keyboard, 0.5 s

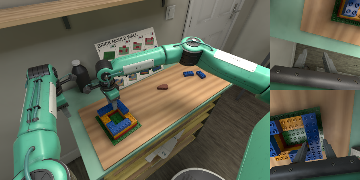R -135 526 439, -1 100 -1, -61 0 80, 44. L -335 491 375, 0 100 0, 62 0 -79, 44. Camera 600, -3 70 72, 100 4 0

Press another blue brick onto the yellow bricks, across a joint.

R> d1 r23 w1
